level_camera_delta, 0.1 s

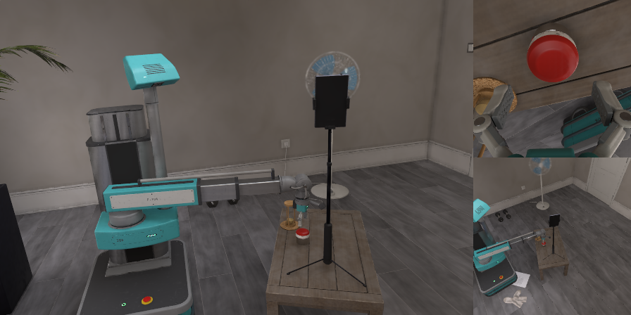R 254 791 1434, 0 100 0, -46 0 -89, 69. Camera 1295, -2 31 95, 100 6 0

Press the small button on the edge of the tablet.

R500471500500500500500
